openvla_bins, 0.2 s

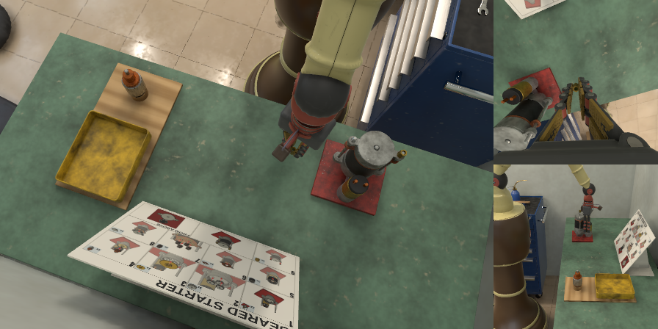R 107 -35 791, -2 27 96, -81 -56 15, 12. Base. Camera 1741, 1 -28 -96

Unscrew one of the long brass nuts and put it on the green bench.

128 138 162 128 128 128 0 128 128 128
